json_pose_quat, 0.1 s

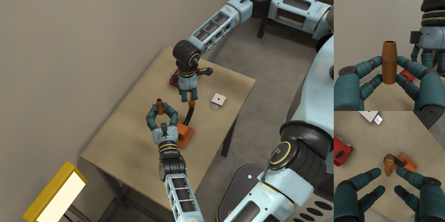R 470 7 989, 0 0 -100, -66 75 0, 25, tips 18 -21 130, 19 20 131, -19 16 129, -19 -16 129. L 500 141 1047, 64 -77 0, -77 -64 0, 19, tips 19 18 130, 19 -18 130, -19 -18 130, -19 18 130. Base. Camera 162 584 1904, 31 -44 -84, -86 -50 -6
{"right": {"position": [0.470, 0.007, 0.989], "rotation": [0.000, 0.355, -0.935, 0.000], "gripper": 0.025, "thumb": [0.018, -0.021, 0.130], "index": [0.019, 0.020, 0.131], "middle": [-0.019, 0.016, 0.129], "ring": [-0.019, -0.016, 0.129]}, "left": {"position": [0.500, 0.141, 1.047], "rotation": [0.303, 0.640, -0.300, 0.639], "gripper": 0.019, "thumb": [0.019, 0.018, 0.130], "index": [0.019, -0.018, 0.130], "middle": [-0.019, -0.018, 0.130], "ring": [-0.019, 0.018, 0.130]}, "base": [0.000, 0.000, 0.000]}

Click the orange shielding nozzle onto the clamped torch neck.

{"right": {"position": [0.469, 0.001, 1.030], "rotation": [-0.009, 0.359, -0.933, 0.002], "gripper": 0.030, "thumb": [0.018, -0.023, 0.131], "index": [0.019, 0.023, 0.131], "middle": [-0.019, 0.023, 0.131], "ring": [-0.019, -0.024, 0.131]}, "left": {"position": [0.499, 0.141, 1.048], "rotation": [0.303, 0.640, -0.301, 0.639], "gripper": 0.004, "thumb": [0.019, -0.008, 0.117], "index": [0.018, 0.023, 0.104], "middle": [-0.020, 0.022, 0.102], "ring": [-0.020, -0.023, 0.101]}}
